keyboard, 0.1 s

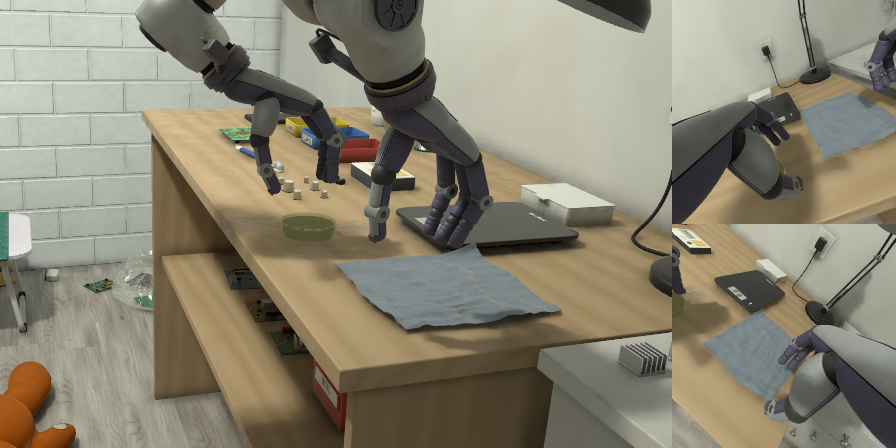R 91 261 814, -14 99 2, 84 11 53, 60, tips 17 13 137, 26 89 138, 6 90 138, -15 91 134. L -28 269 1019, 23 95 -21, -90 13 -41, 60, tips 16 -13 137, 26 -89 138, 5 -90 138, -15 -91 134. Camera 368, 2 31 95, 100 -6 0

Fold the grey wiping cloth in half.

R> d1 f6 s1 q1 j1 L> d7 f7 s11 i1 q1 j2
